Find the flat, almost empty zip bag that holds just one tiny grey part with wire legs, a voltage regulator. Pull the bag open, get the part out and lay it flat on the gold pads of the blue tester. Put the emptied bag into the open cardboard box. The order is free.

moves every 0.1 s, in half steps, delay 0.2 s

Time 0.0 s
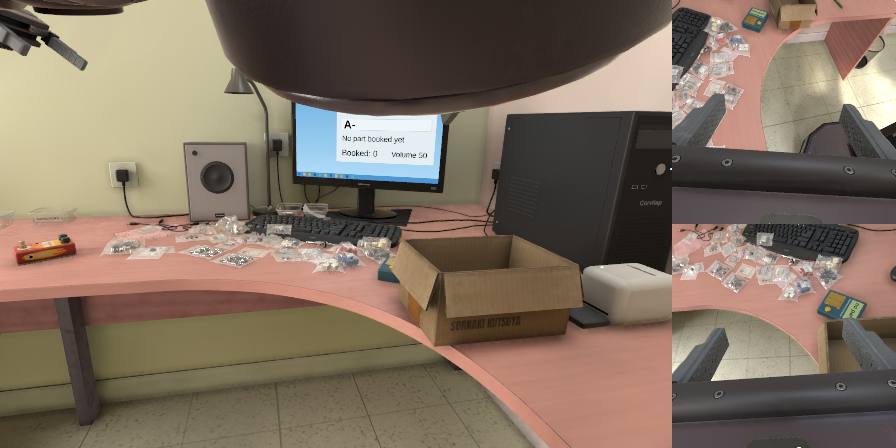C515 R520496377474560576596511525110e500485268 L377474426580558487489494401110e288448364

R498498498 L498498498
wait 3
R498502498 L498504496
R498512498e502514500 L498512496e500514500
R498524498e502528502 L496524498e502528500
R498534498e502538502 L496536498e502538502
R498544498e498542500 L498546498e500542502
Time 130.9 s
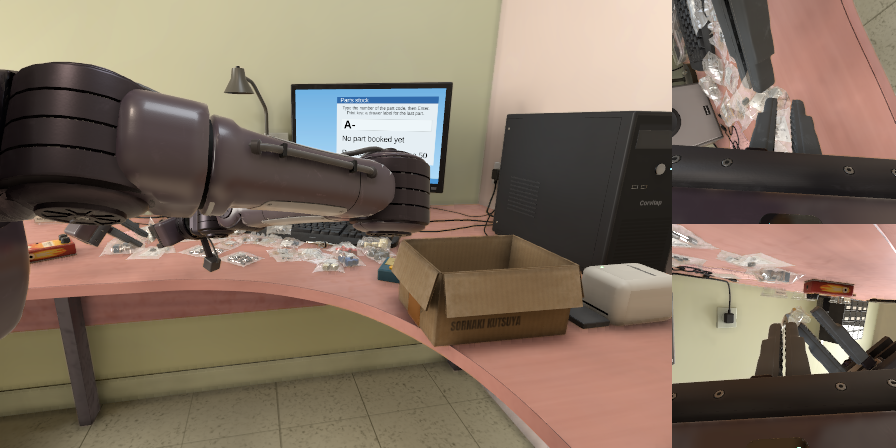C515 R402558443422531554448517416003e514520358 L396562441541567562465575443013e297497374

hold
hold
L500498498500500500497
hold
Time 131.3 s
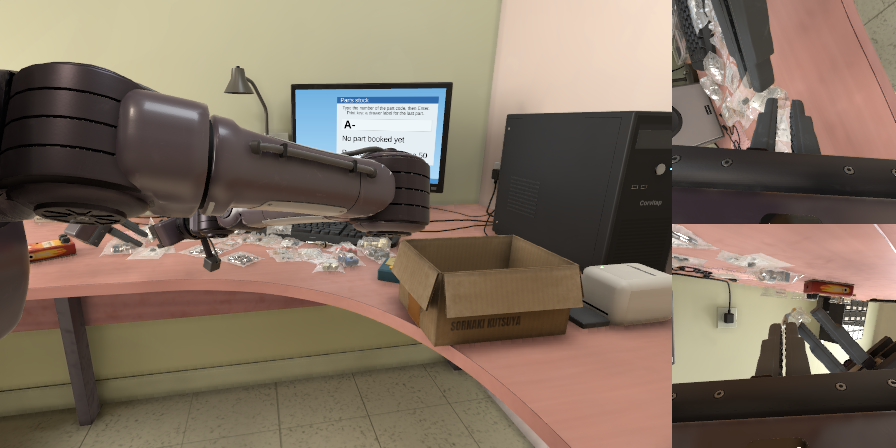C515 R402558443422531554448517416003e514520358 L396562441541566562465575443012e297497374

hold
hold
L498498498500500500497
hold
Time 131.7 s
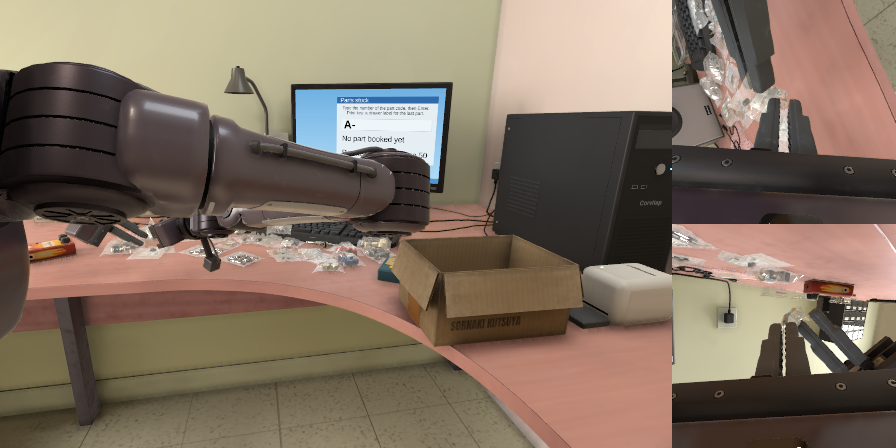C515 R402558443422531554448517416003e514520358 L396562441541567562465575443008e297497374

hold
hold
hold
L498498498500500498496
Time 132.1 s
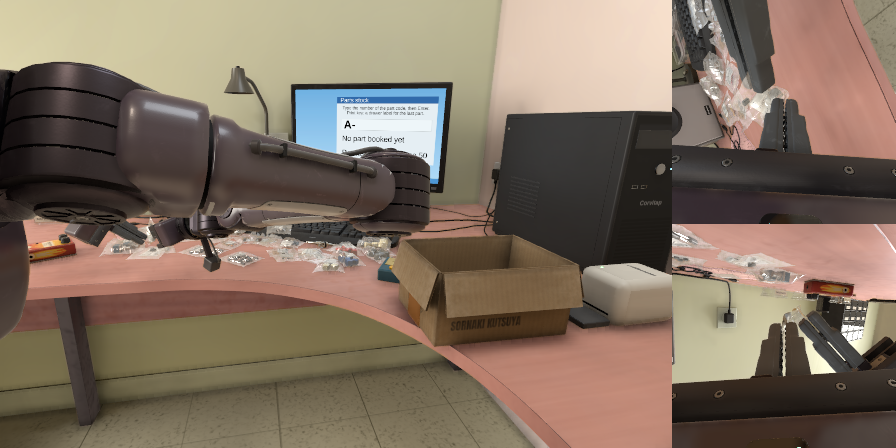C515 R402558443422531554448517416003e514520358 L396561441541567562465575443001e297497374

hold
L498500498500500500500
hold
hold
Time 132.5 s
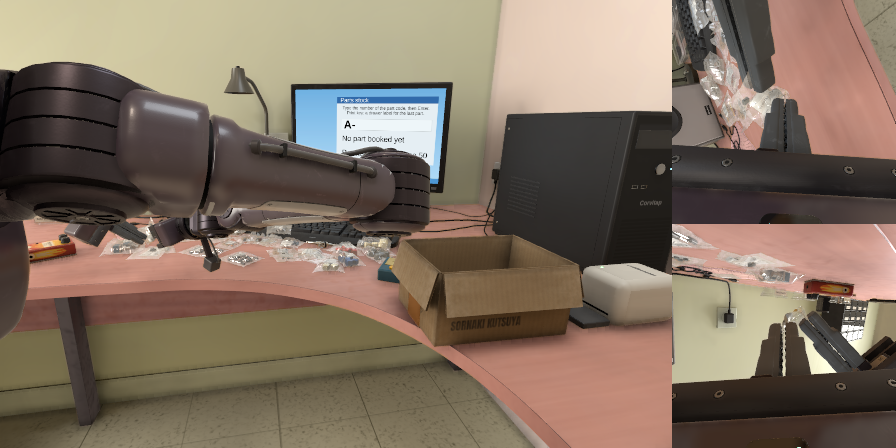C515 R402558443422531554448517416003e514520358 L396562441542566562466575443000e297497374

hold
hold
hold
hold
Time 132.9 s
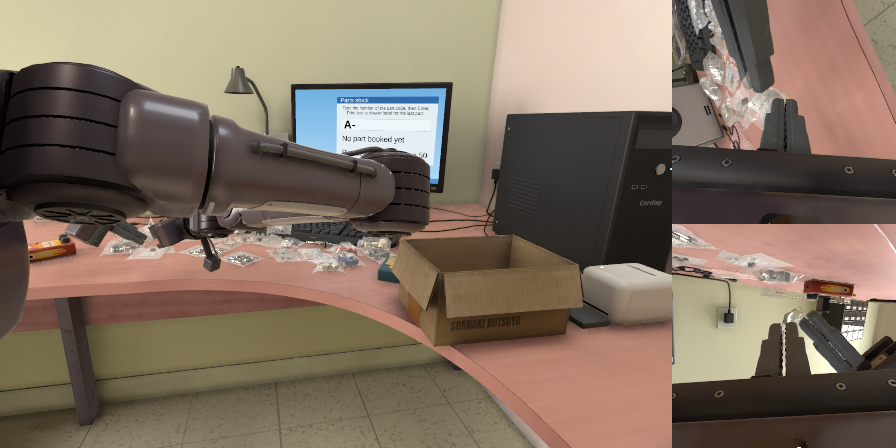C515 R402558443422531554448517416003e514520358 L396562441541566562466575443000e297497374

hold
hold
hold
hold
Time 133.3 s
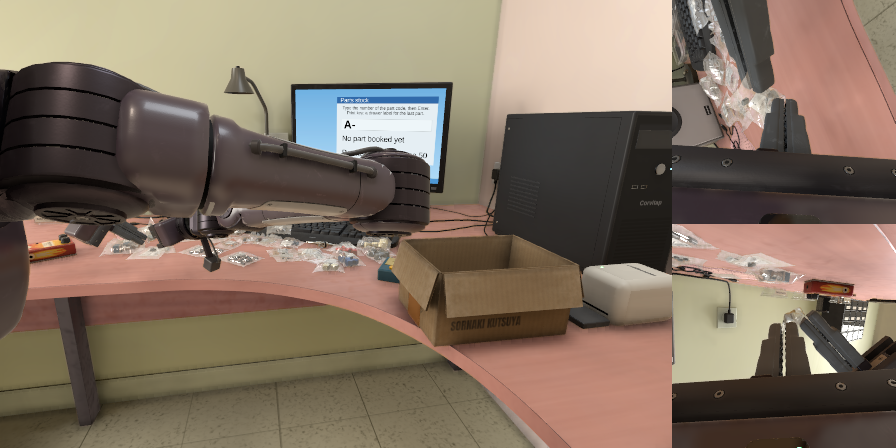C515 R402558443422531554448517416003e514520358 L396562441541566562466575443000e297497374

hold
hold
hold
hold
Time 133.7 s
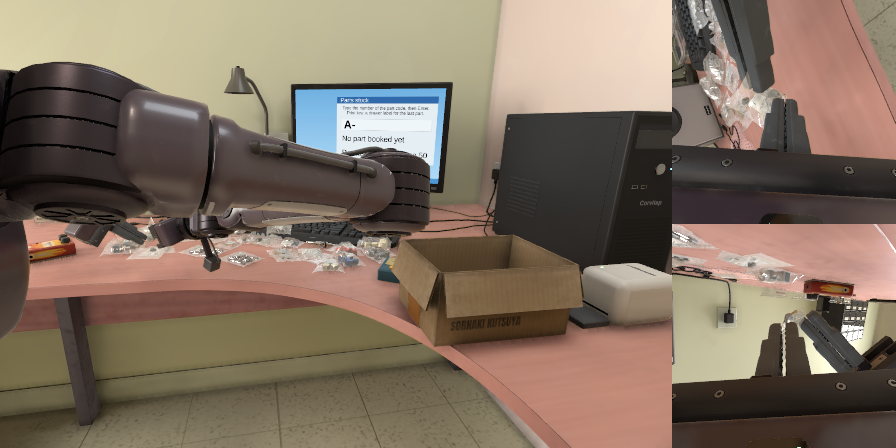C515 R402558443422531554448517416003e514520358 L396562441541566562466575443000e297497374

hold
hold
hold
hold
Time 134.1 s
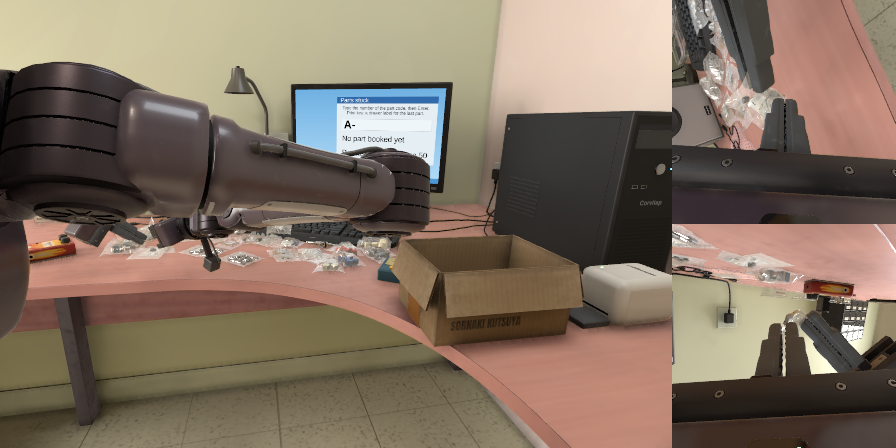C515 R402558443422531554448517416003e514520358 L396562441541566562466575443000e297497374

hold
hold
hold
hold
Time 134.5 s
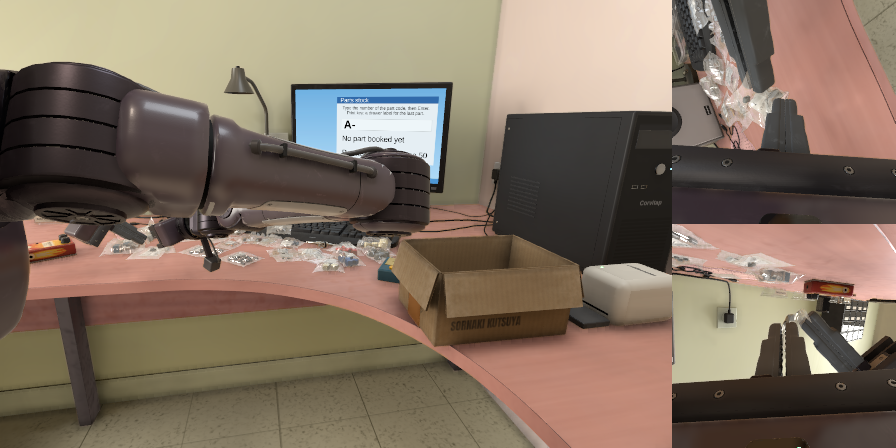C515 R402558443422531554448517416003e514520358 L396562441541566562466575443000e297497374

hold
hold
hold
hold
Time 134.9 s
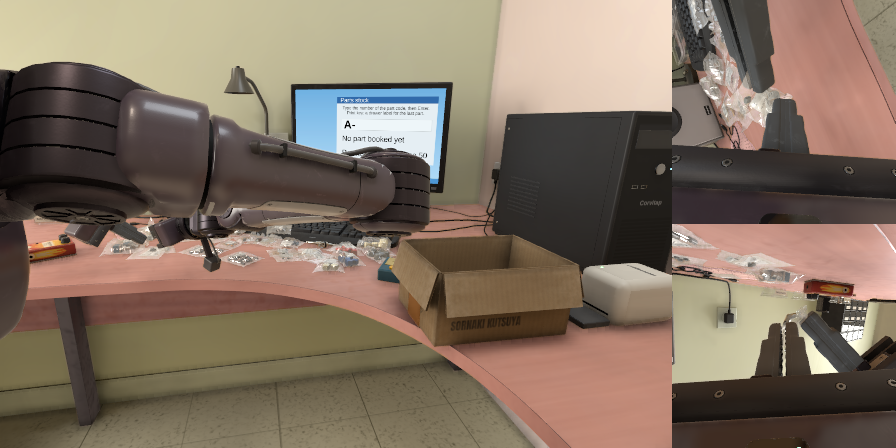C515 R402558443422531554448517416003e514520358 L396562441541566562466575443000e297497374

hold
hold
hold
hold
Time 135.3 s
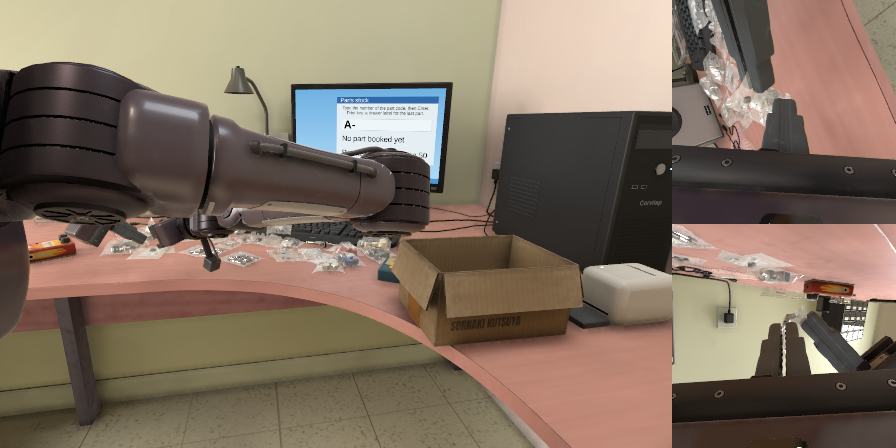C515 R402558443422531554448517416003e514520358 L396562441541566562466575443000e297497374

hold
hold
hold
hold
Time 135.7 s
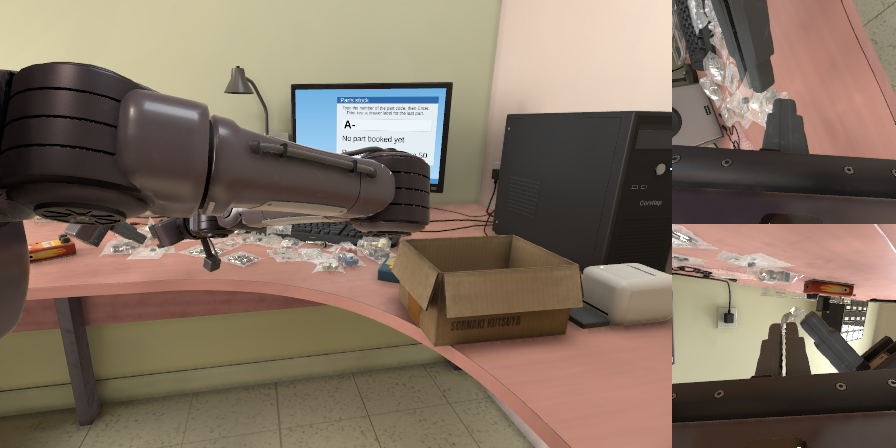C515 R402558443422531554448517416003e514520358 L396562441541566562466575443000e297497374

hold
hold
hold
hold
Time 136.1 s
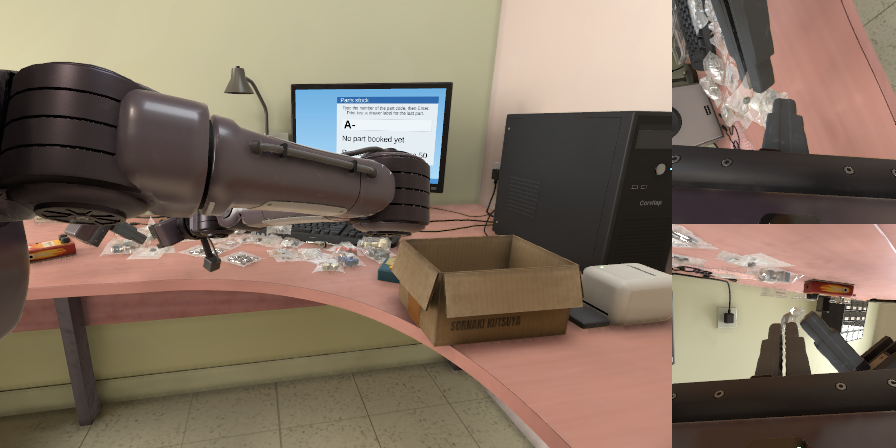C515 R402558443422531554448517416003e514520358 L396562441541566562466575443000e297497374

hold
hold
hold
hold
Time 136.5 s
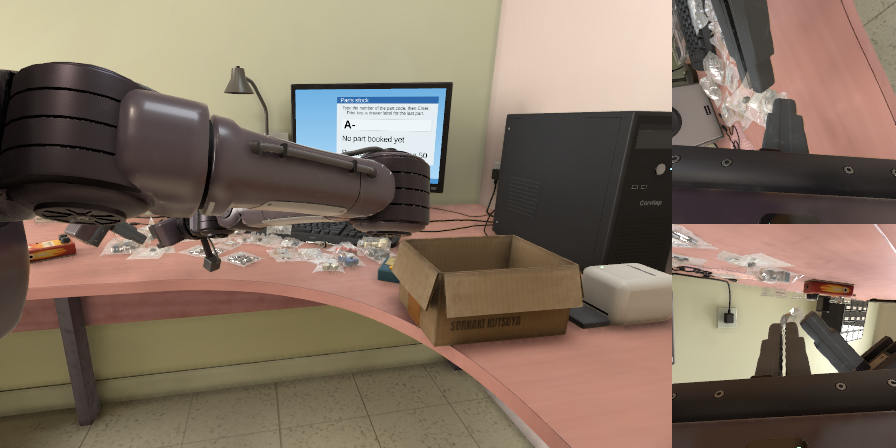C515 R402558443422531554448517416003e514520358 L396562441541566562466575443000e297497374

hold
hold
hold
hold
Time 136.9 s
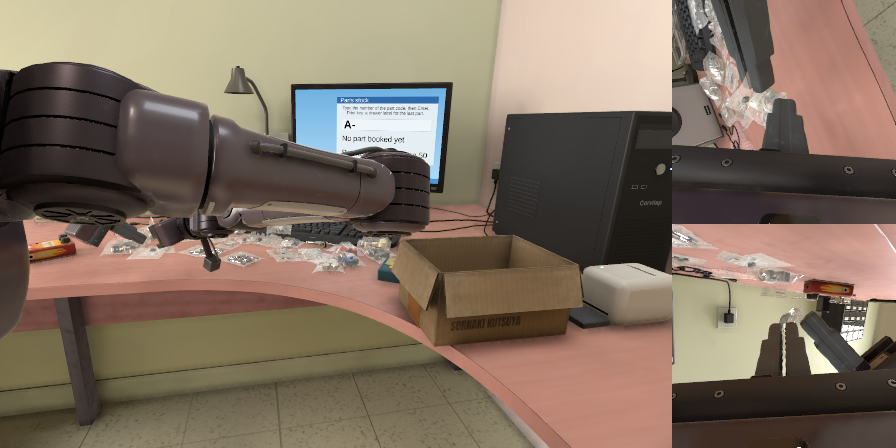C515 R402558443422531554448517416003e514520358 L396562441541566562466575443000e297497374

hold
hold
hold
hold
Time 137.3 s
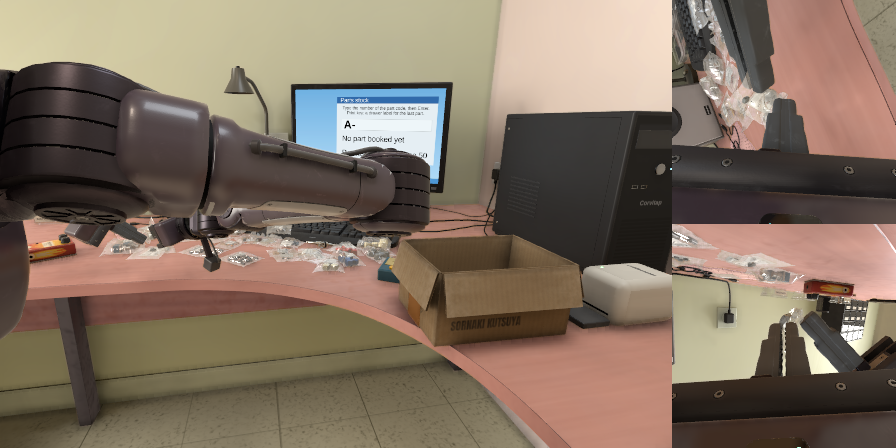C515 R402558443422531554448517416003e514520358 L396562441541566562466575443000e297497374

hold
hold
hold
hold
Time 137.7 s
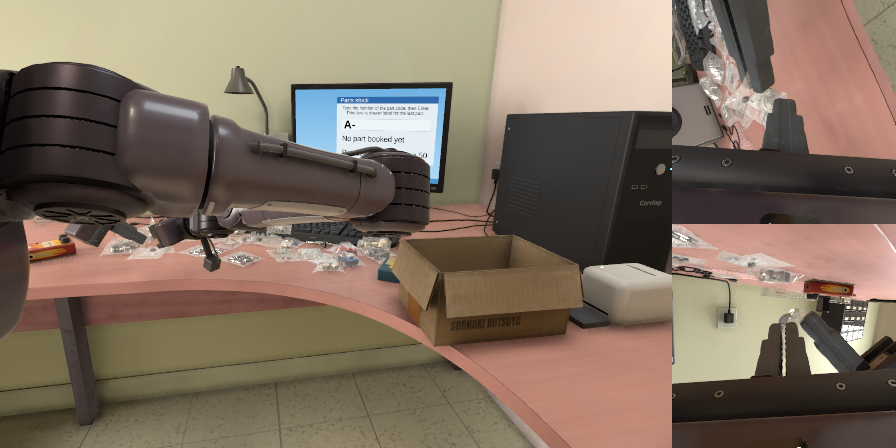C515 R402558443422531554448517416003e514520358 L396562441541566562466575443000e297497374

hold
hold
hold
hold
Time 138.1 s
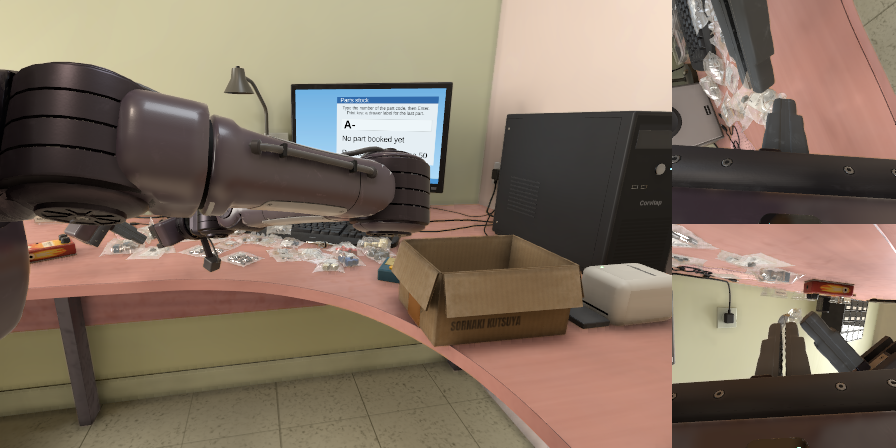C515 R402558443422531554448517416003e514520358 L396562441541566562466575443000e297497374

hold
hold
hold
hold
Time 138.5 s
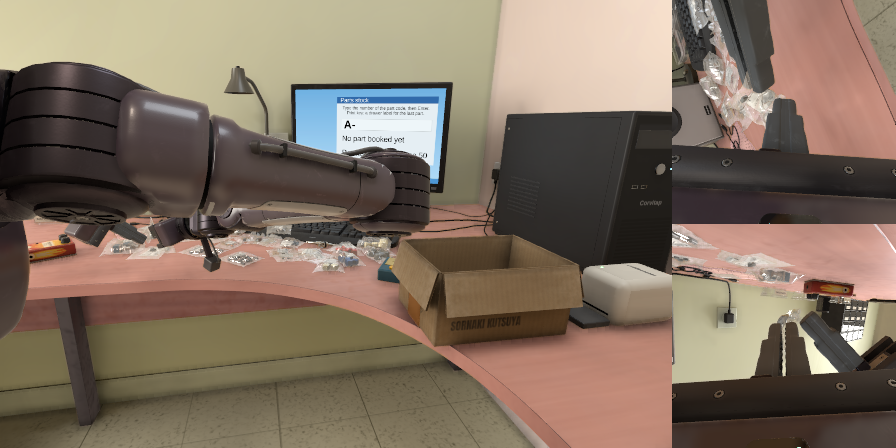C515 R402558443422531554448517416003e514520358 L396562441541566562466575443000e297497374

hold
hold
hold
hold
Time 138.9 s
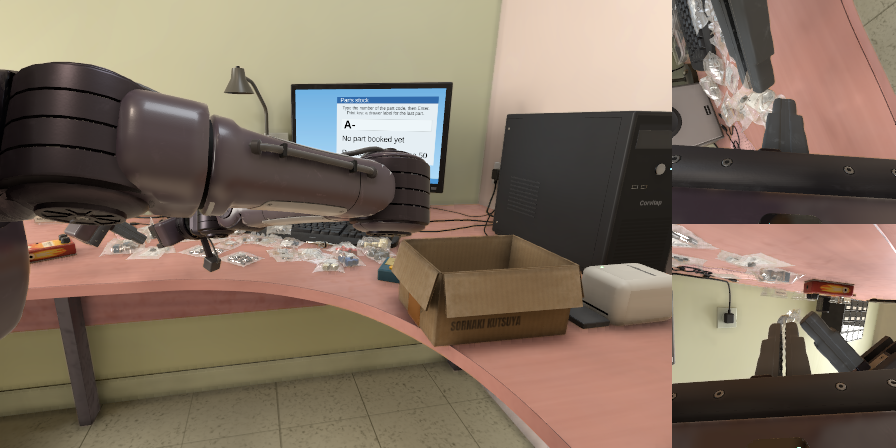C515 R402558443422531554448517416003e514520358 L396562441541566562466575443000e297497374

hold
hold
hold
hold
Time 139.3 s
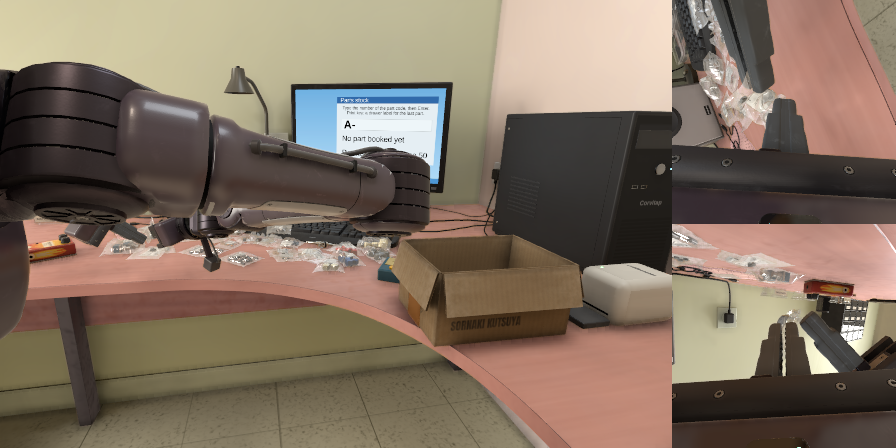C515 R402558443422531554448517416003e514520358 L396562441541566562466575443000e297497374

hold
hold
hold
hold
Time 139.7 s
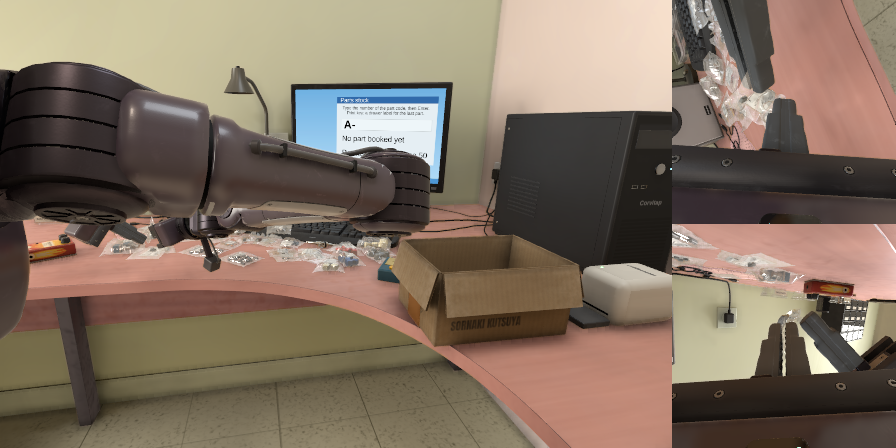C515 R402558443422531554448517416003e514520358 L396562441541566562466575443000e297497374

hold
hold
hold
hold
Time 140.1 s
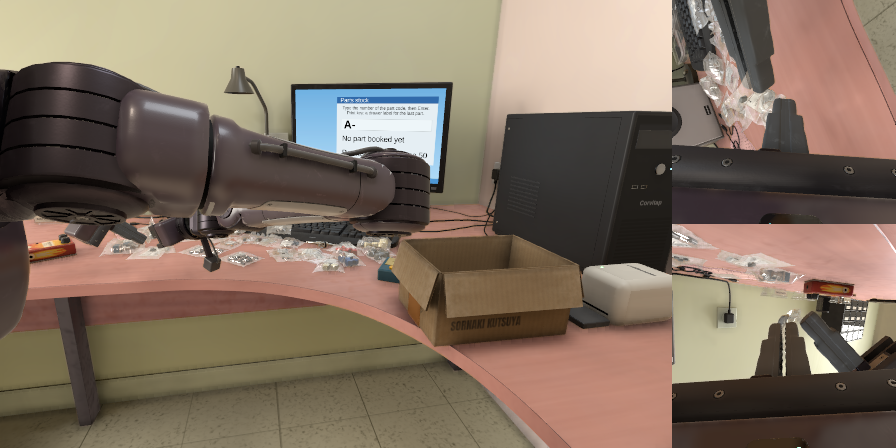C515 R402558443422531554448517416003e514520358 L396562441541566562466575443000e297497374

hold
hold
hold
hold
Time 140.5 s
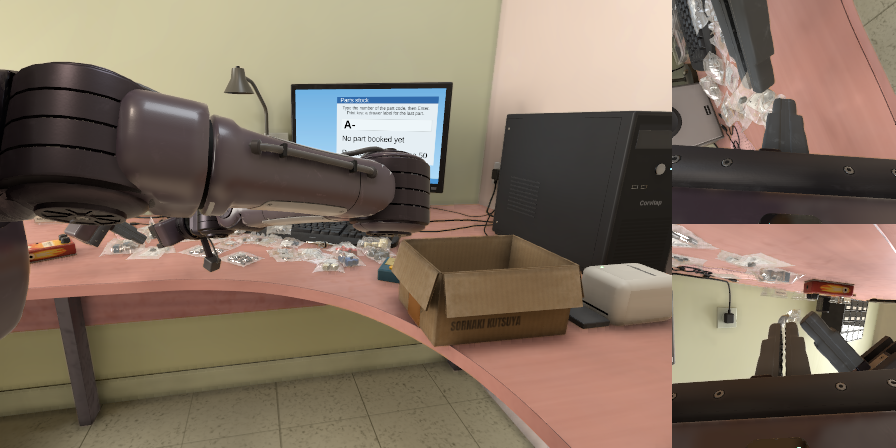C515 R402558443422531554448517416003e514520358 L396562441541566562466575443000e297497374

hold
hold
hold
hold
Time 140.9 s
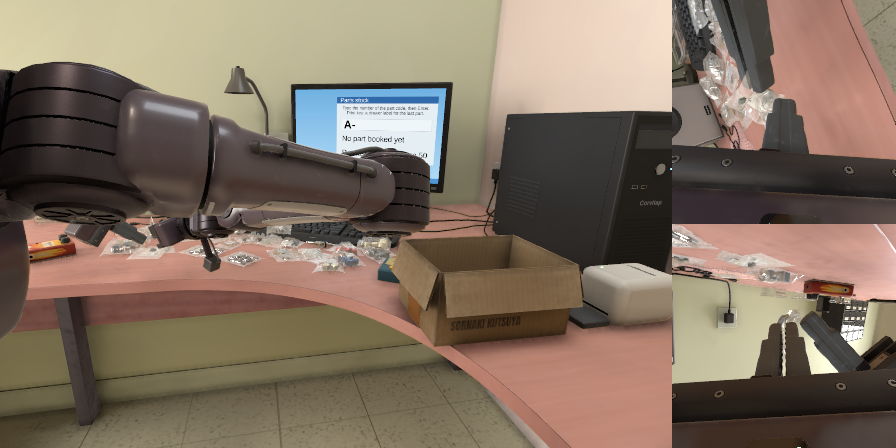C515 R402558443422531554448517416003e514520358 L396562441541566562466575443000e297497374

hold
hold
hold
hold
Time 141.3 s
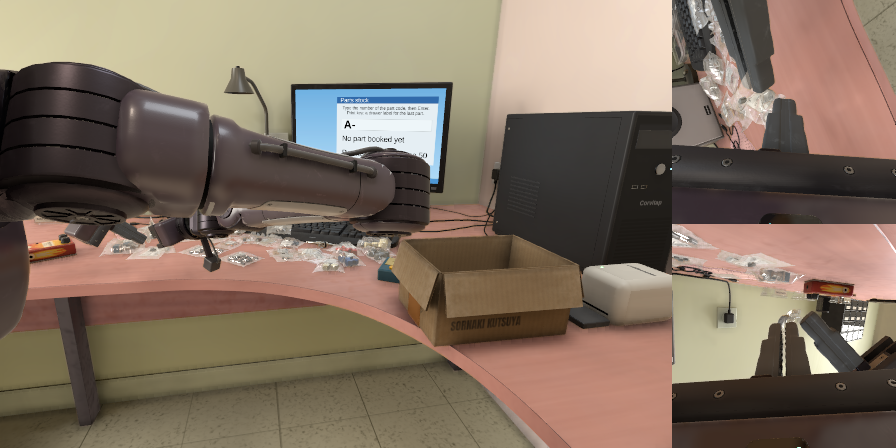C515 R402558443422531554448517416003e514520358 L396562441541566562466575443000e297497374

hold
hold
hold
hold
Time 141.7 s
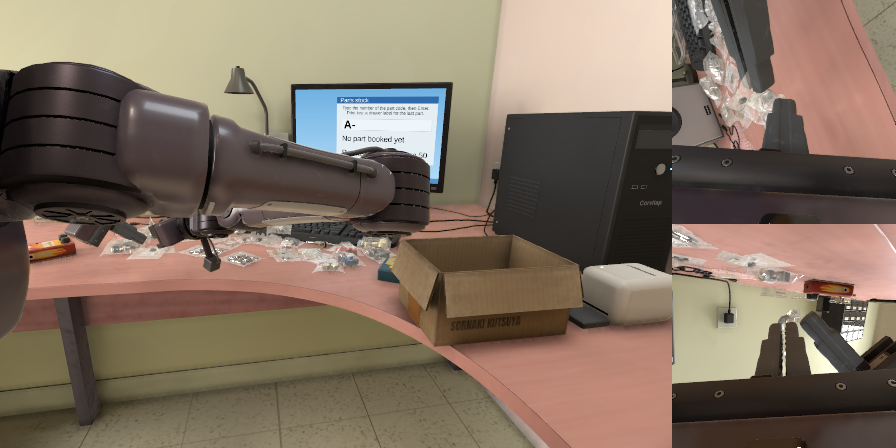C515 R402558443422531554448517416003e514520358 L396562441541566562466575443000e297497374

hold
R496498500487500505500 L496498500500506498500
R496498500485500504500
R498498498 L498498500500502500500
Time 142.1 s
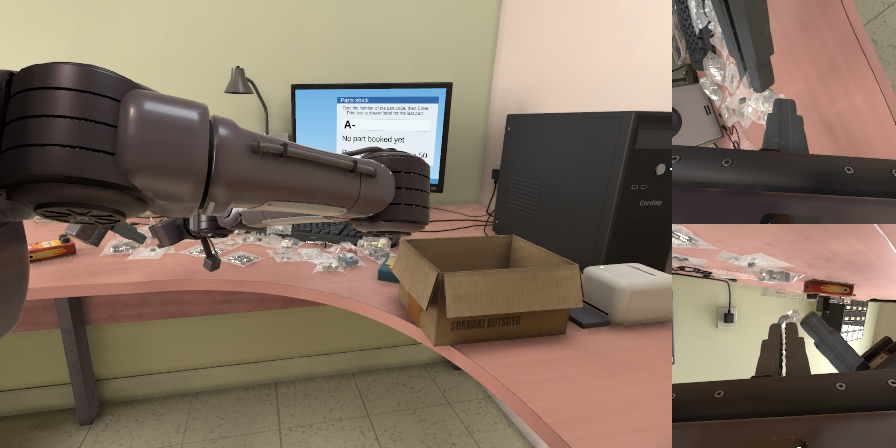C515 R402558443421532553448512415003e514520358 L396562441543566561465575444000e296497373

R500498498498500500500 L500498496
R500498498
hold
R498498498
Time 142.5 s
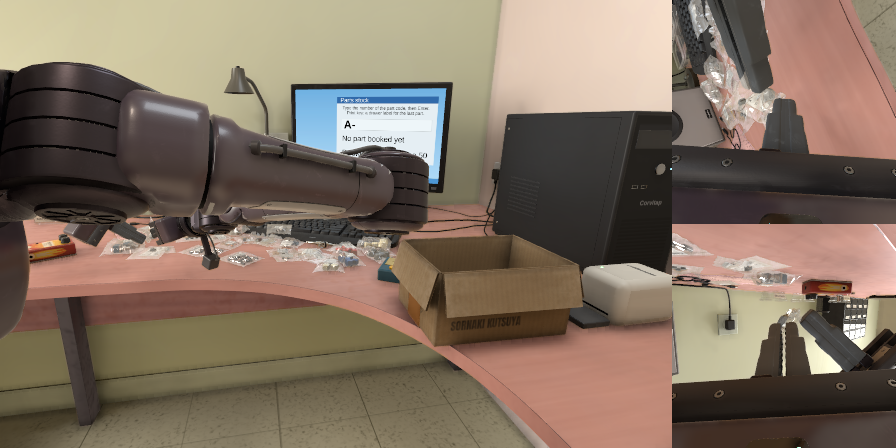C515 R402558443421533552448509415003e514520359 L395562441543566561464575444000e296497373

hold
L498498498500500500514
L498496496
L496496496
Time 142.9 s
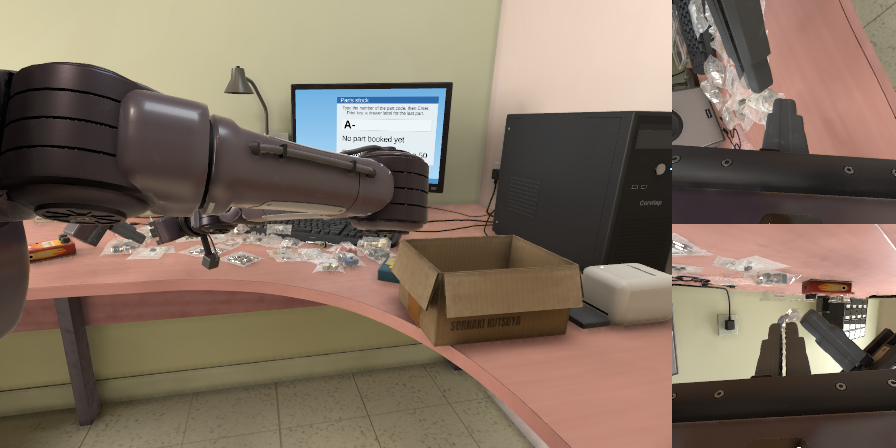C515 R402558443421533552448510415003e514520359 L395562441543567561464575444000e296497373

L496496496
hold
hold
hold
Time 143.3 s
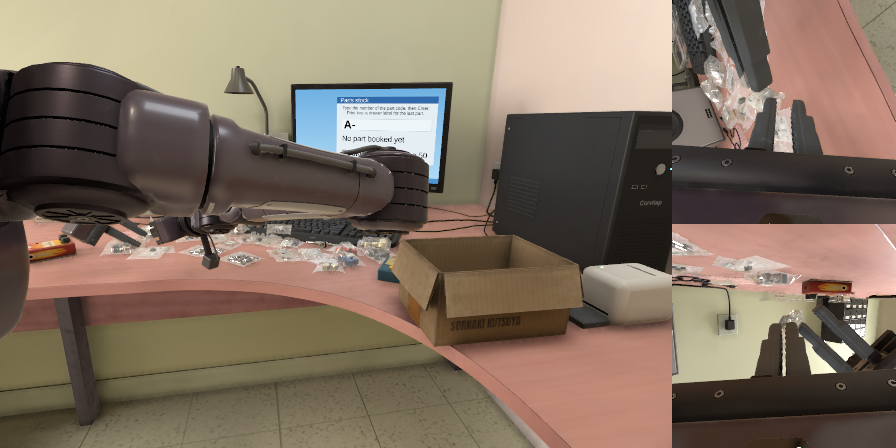C515 R402558443421533552448510415003e514519359 L395561441543567561464575444014e296497373

hold
hold
hold
hold
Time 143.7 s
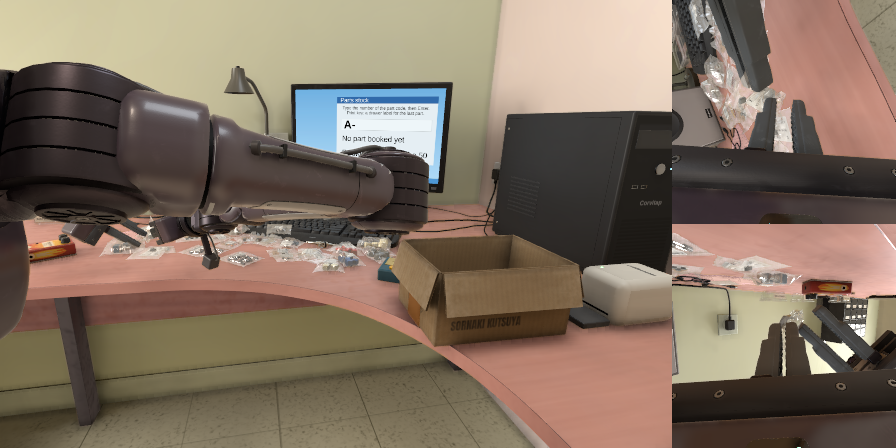C515 R402558443421533552448510415003e514519359 L395561441543567561464575444014e296497373

hold
hold
hold
hold
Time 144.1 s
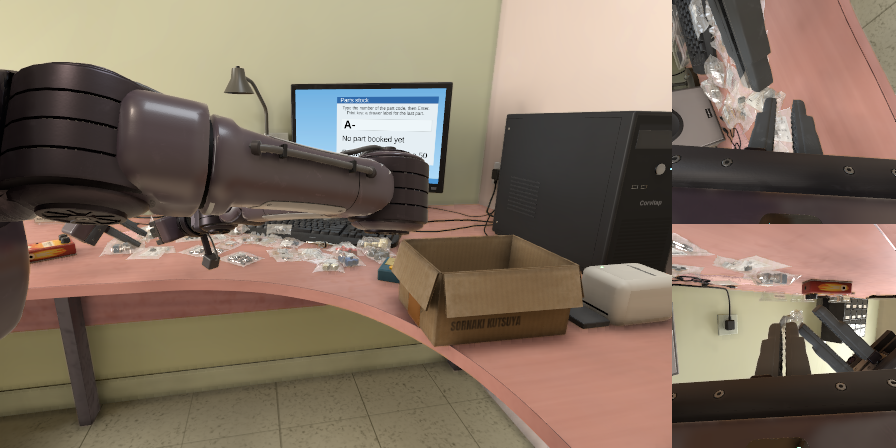C515 R402558443421533552448510415003e514519359 L395561441543567561464575444014e296497373

hold
hold
hold
hold
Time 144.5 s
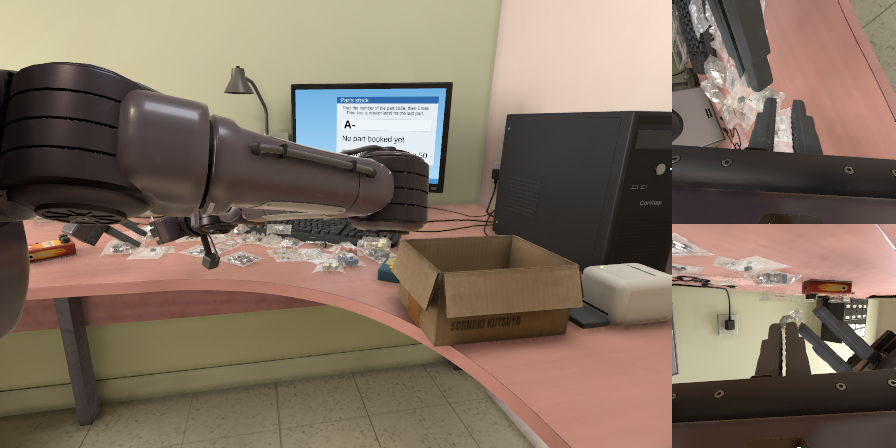C515 R402558443421533552448510415003e514520359 L395561441543567561464575444014e296497373

hold
hold
hold
hold
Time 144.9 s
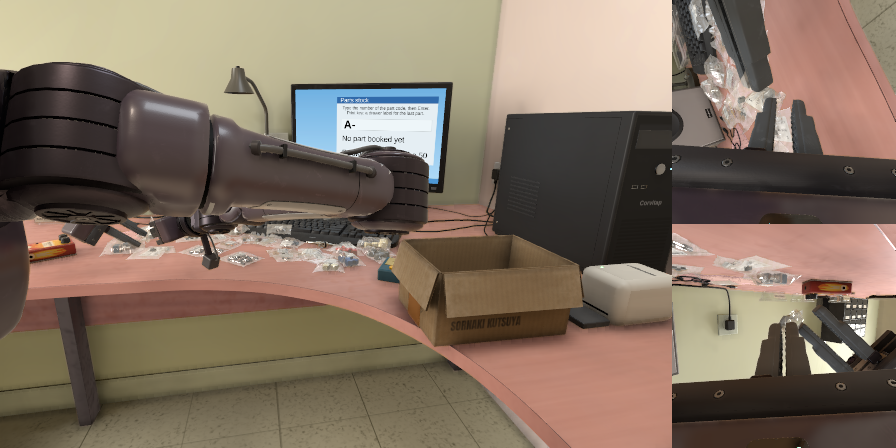C515 R402558443421533552448510415003e514519359 L395561441543567561464575444014e296497373

hold
hold
hold
hold
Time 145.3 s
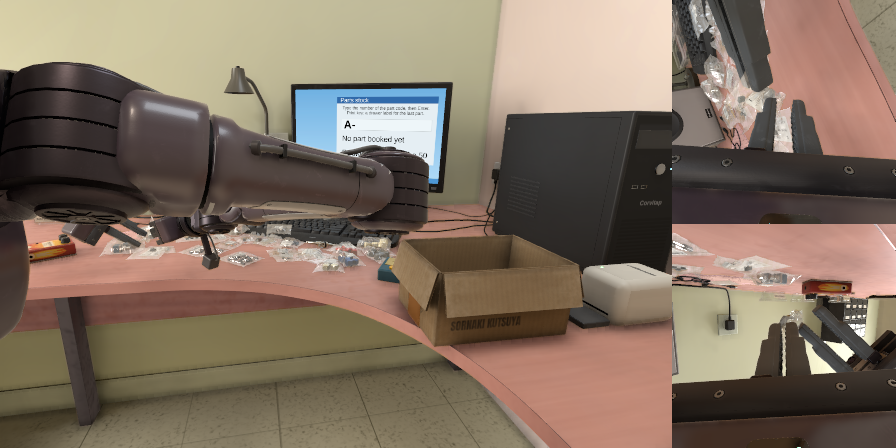C515 R402558443421533552448510415003e514520359 L395561441543567561464575444014e296497373

hold
hold
hold
hold
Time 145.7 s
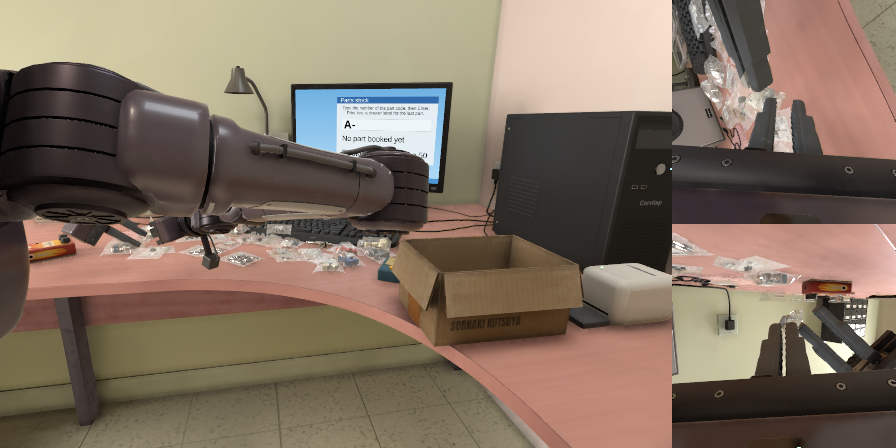C515 R402558443421533552448510415003e514520359 L395561441543567561464575444014e296497373

hold
hold
hold
hold
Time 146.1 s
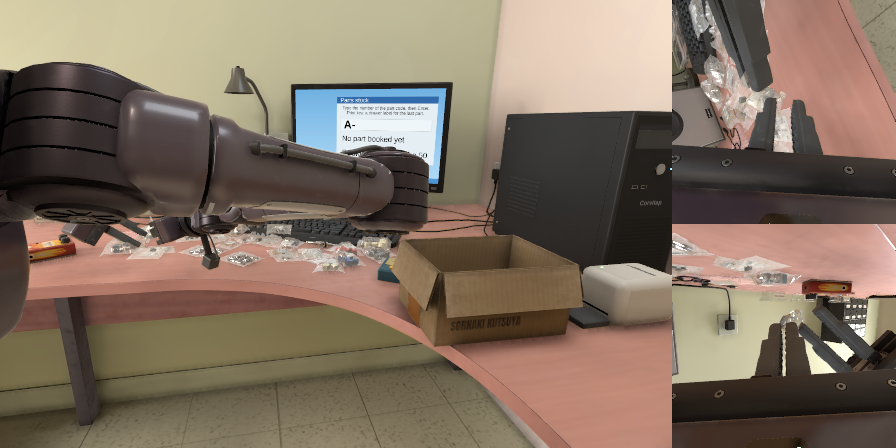C515 R402558443421533552448510415003e514520359 L395561441543567561464575444014e296497373

hold
hold
hold
hold
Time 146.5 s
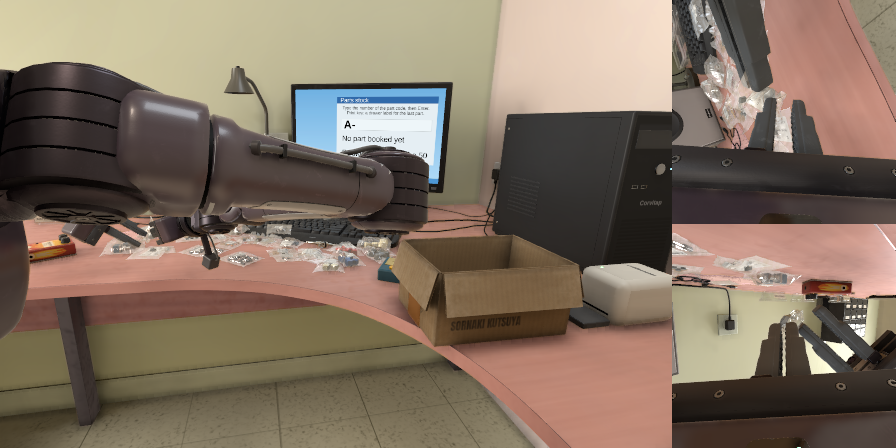C515 R402558443421533552448510415003e514519359 L395561441543567561464575444014e296497373

L491486487500500500540
R498498498502500498500 L482476478498500498540
R498498498511494493500 L480482482491498491540
R500500498519488488500 L483494492480494484540
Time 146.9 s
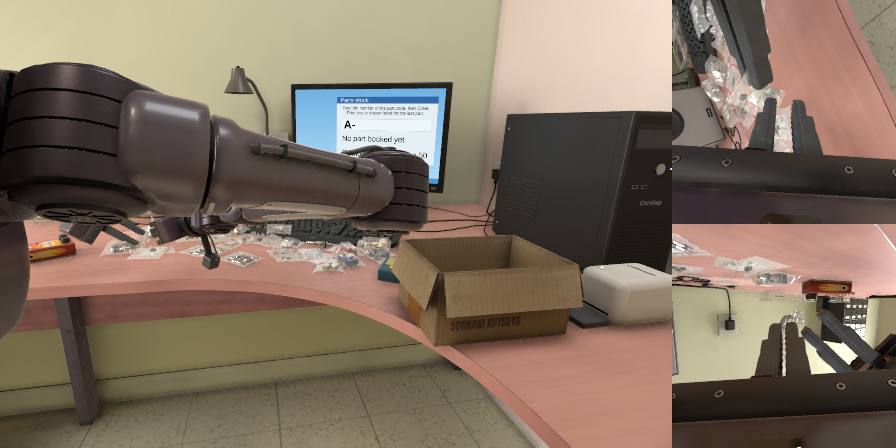C515 R402558443421533552449512415003e514519359 L393558438544567560466574443018e293496371

R500502500522486486500 L486500498474492481535
R500500500524486487500 L488502501474492479500
R498498498524486487500 L488504499474494479500
R500500498524486487500 L486502498472494479500
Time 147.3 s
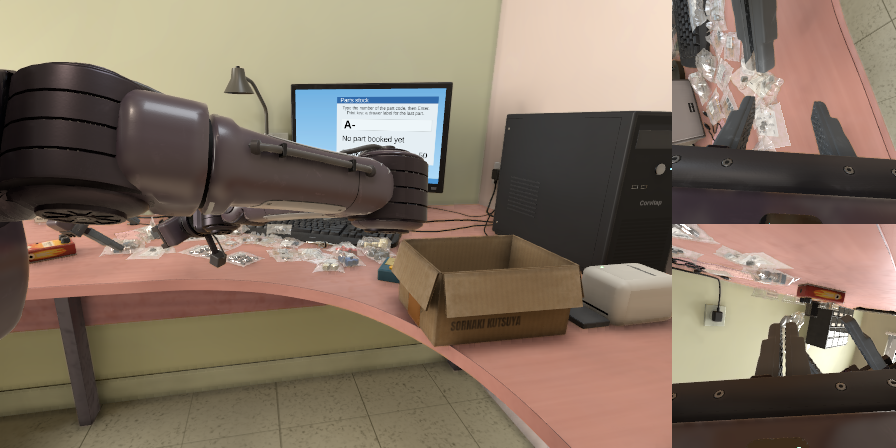C515 R402559443419532549460531414003e513519359 L390559438552570549480566428060e289498368

R500500498524484487500 L486500500472494479500
R500500498524486487500 L488502501474492479500
R500500498522486484500 L488502501474492479500
R500502498522486484500 L488500499472494479500
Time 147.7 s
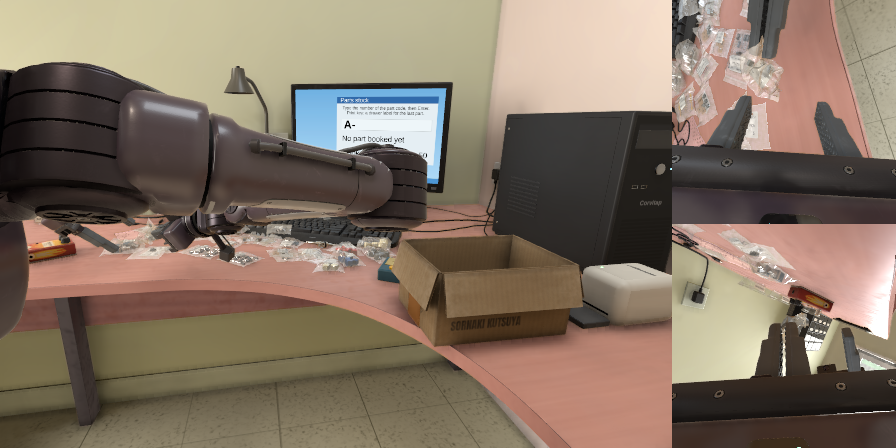C515 R402559443417532546472548417003e513519359 L388559438560570539492554416060e286501366

R500500498524486487500 L488500501474494479500
R500500498524486487500 L488502501474492479500
R500500498524486487500 L488498501474492479500
R500500498524486487500 L488500501474494479500
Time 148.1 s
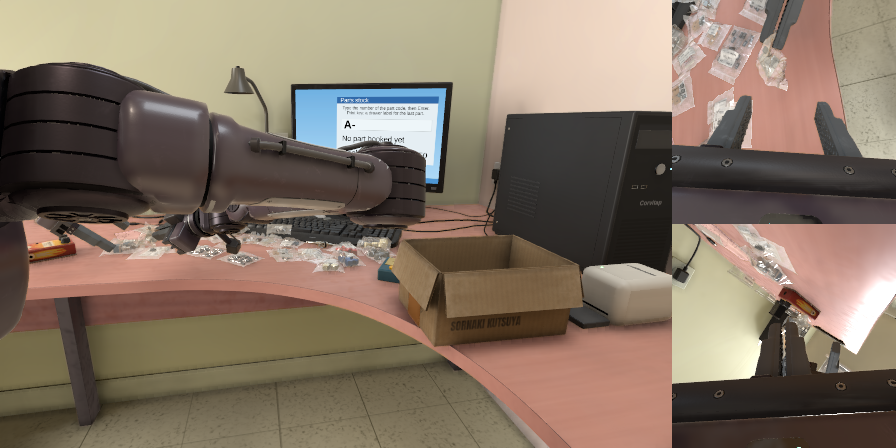C515 R403559443416533542489567426003e513518360 L385559439570566527506532406060e285505364

R500500498522486486500 L488500501472494479500
R500502498522484486500 L486500500472492479500
R500502500524484485500 L486500500474492479500
R500500498524486487500 L490498501476494479500
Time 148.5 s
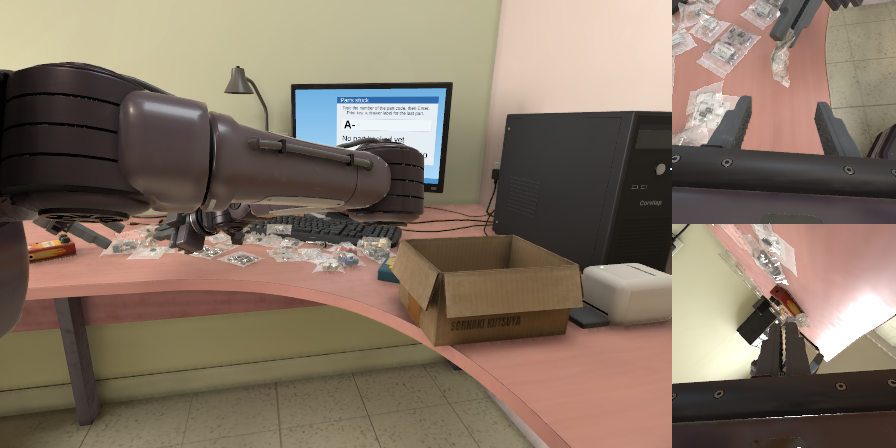C515 R403560443415535539503578437003e513517361 L382560439578559519514513402060e284509363

R500500498524486487500 L494498499485496488500
R502502498522488486500
R500500498513492491500
R500498498
